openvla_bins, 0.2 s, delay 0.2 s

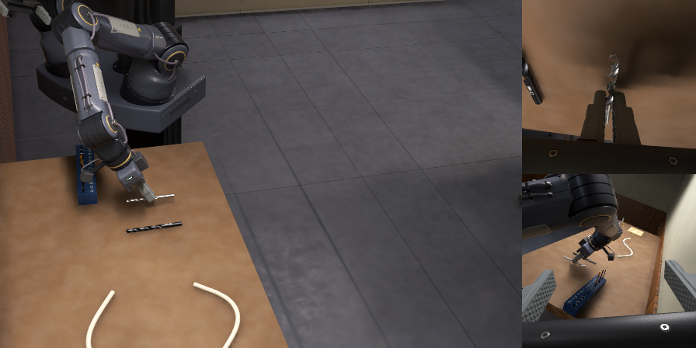R -610 -411 1928, 57 57 -59, -70 -3 -71, 110. L -272 50 1808, 43 66 62, -32 -53 79, 7. Camera 1158, 7 -80 -59

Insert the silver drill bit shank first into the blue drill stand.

128 128 128 128 128 128 255 121 114 127 102 117 125 0
